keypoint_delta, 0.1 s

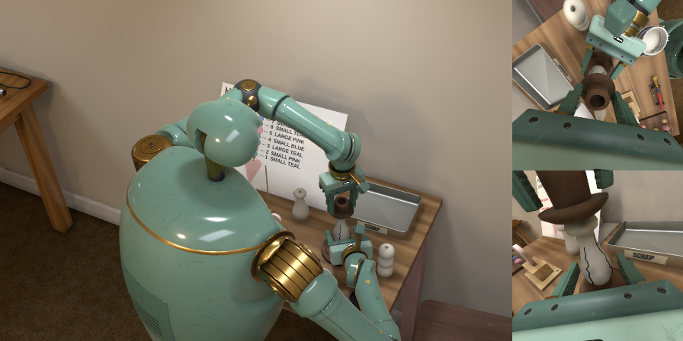R 136 1493 1373, -15 29 95, 99 1 15, 68. L 134 1384 1371, 0 100 1, -93 0 -36, 54. Base. Camera 2290, -5 67 74, 100 7 0

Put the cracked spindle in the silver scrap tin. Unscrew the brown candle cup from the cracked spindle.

R499504507500500500501500499 L499500500496501532506501467 B500500500
